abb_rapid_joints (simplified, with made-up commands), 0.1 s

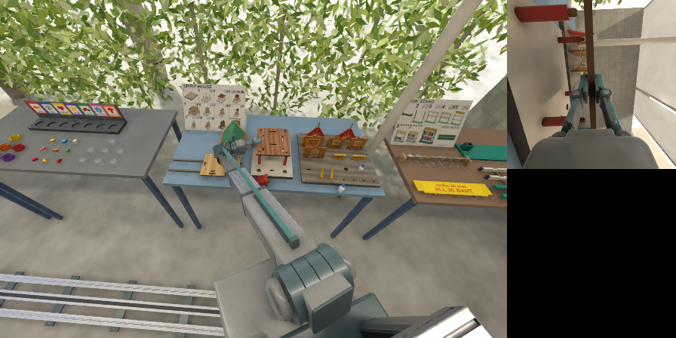R joints -5 67 178 182 -88 -97 23, 791 -166 99, -5 -100 2, 0 2 100, 9. Torso joints 707. Base. Camera 26 144 909, 58 -21 -79, -34 -94 0
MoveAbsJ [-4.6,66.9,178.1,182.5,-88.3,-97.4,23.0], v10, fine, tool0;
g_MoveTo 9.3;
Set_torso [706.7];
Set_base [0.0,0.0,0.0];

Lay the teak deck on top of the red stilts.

MoveAbsJ [-4.6,66.6,179.4,183.8,-88.5,-98.0,23.1], v60, fine, tool0;
g_MoveTo 0.3;
Set_base [0.1,0.3,0.0];
